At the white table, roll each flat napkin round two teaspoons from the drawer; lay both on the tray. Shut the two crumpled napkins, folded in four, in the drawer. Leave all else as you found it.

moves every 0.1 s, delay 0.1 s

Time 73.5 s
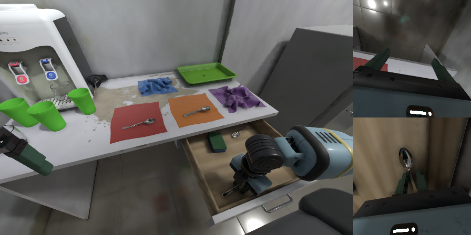C543 R560626291503600494540493409022e633556280 L426558271500600500404500471110e370524221 E483543

R500499500500500500478
hold
R500500500
hold
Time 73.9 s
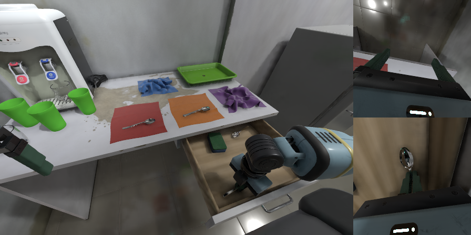C543 R560625291503600494540493409004e633556280 L426558271500600500404500471110e370524221 E483543

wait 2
R500496500
R500490501
R500481502
R499474502
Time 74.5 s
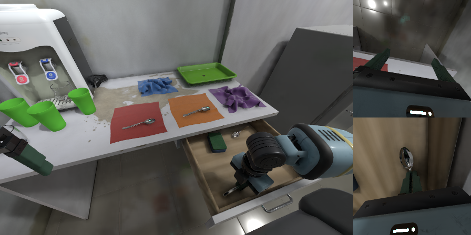C543 R560621291503600494540493409004e633554279 L426558271500600500404500471110e370524221 E483543

R498467503
R496462505
R489462509e491489514
R480464514
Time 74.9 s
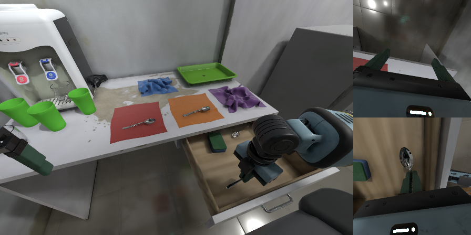C543 R557605293502600494540493409004e632550282 L426558271500600500404500471110e370524221 E483543

R475466517
R473467518
R472468518
R471471518
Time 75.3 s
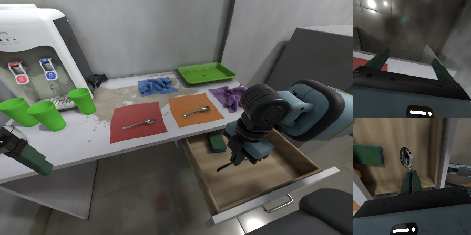C543 R546590301503600493540493409004e620548295 L426558271500600500404500471110e370524221 E483543

R466482519501501500500
R461492520501502500500
R459498521501502500500e461491522
R458499521502503501500e463485518
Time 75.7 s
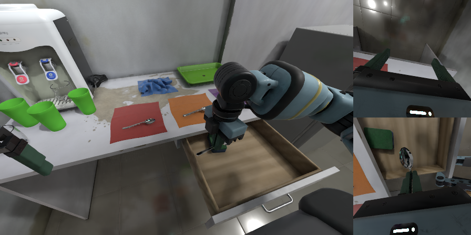C543 R529584310503600494538493408004e603545305 L426558271500600500404500471110e370524221 E483543

R458499521502503501500e463491515
R458500520502502501500e461497513
R458501521502502501500e459498511
R457500521502503501500
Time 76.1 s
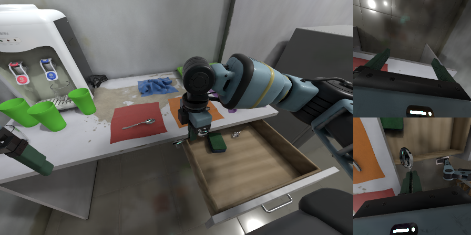C543 R510584319502600496534495406004e585543312 L426559271500600500404500471110e370524221 E483543

R457499521502503501500
R457500521502502501500
R458500521502502501500
R458500521502503501500
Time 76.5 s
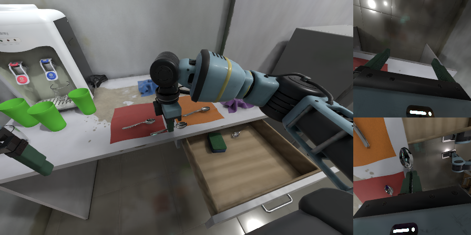C543 R491584328501600497531497405004e565542313 L426559271500600500404500471110e370524221 E483543

R458500521502503501500
R458501521502502501500
R460502521
R463504519501501500500
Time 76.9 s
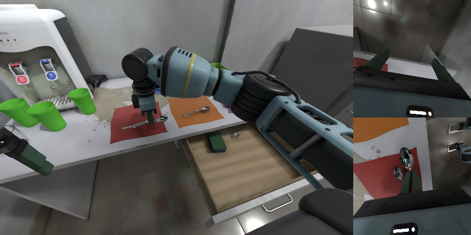C543 R473584337500600499528499404004e544540310 L426559271500600500404500471110e370524221 E483543

R471508515
R480510510
R489511507
R495509504
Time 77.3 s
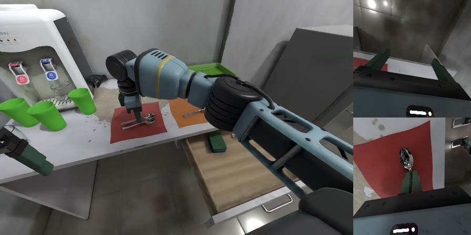C543 R463588341501600499527499404004e530540304 L426559271500600500404500471110e370524221 E483543

R499506501
hold
hold
hold
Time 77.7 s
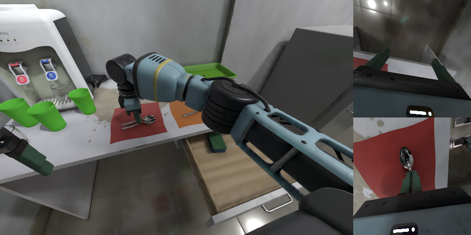C543 R463589342500600499527499404004e530541304 L426559271500600500404500471110e370524221 E483543

hold
R499501500501500501500
R499503500
R499504500
R500504500
R500503500
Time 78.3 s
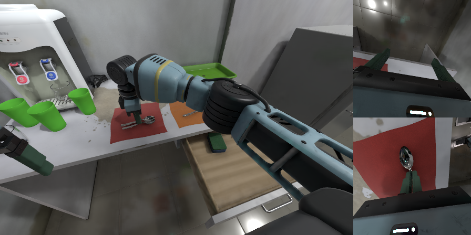C543 R462591342499600500527500404004e530542305 L426559271500600500404500471110e370524221 E483543

R500502500
R500502500
R500503500
hold
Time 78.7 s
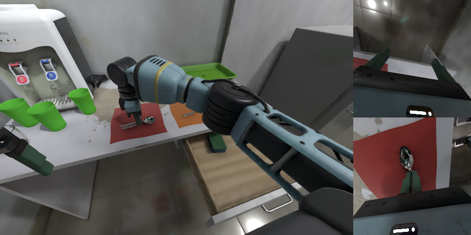C543 R462592342499600500527500404004e530543305 L426559271500600500404500471110e370524221 E483543

R500502500
R500502500
R500500500
hold
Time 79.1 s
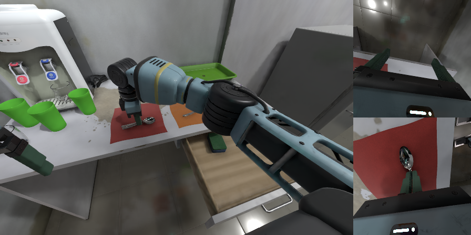C543 R462592342499600500527501404004e530543305 L426559271500600500404500471110e370524221 E483543

hold
hold
hold
hold
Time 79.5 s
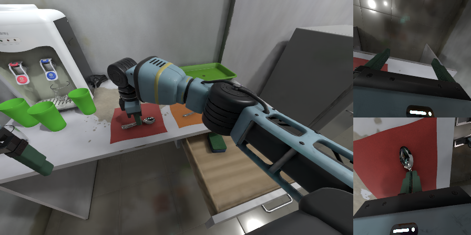C543 R462592342499600500527500404004e530543305 L426559271500600500404500471110e370524221 E483543

R500500500500500500515
R500500500500500500507
hold
hold
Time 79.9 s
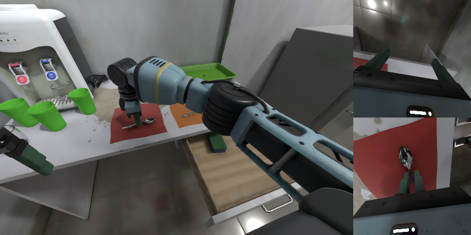C543 R462592342499600500527500404011e530543305 L426559271500600500404500471110e370524221 E483543

R500500500500500500509
hold
hold
hold
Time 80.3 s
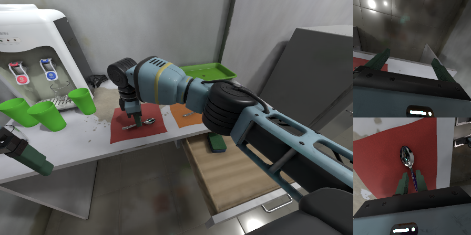C543 R462592342499600500527500404020e530543305 L426559271500600500404500471110e370524221 E483543

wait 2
R500495500
R501490500500500500480
R505485499
R511484497
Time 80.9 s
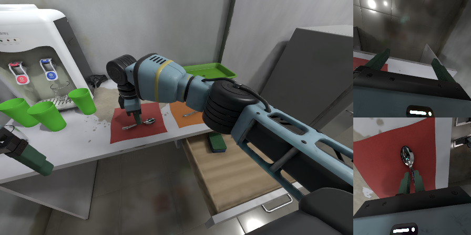C543 R464588342500600500527500404000e531541305 L426559271500600500404500471110e370524221 E483543

R523488493
R536495490
R544499488
R547500487e553505511
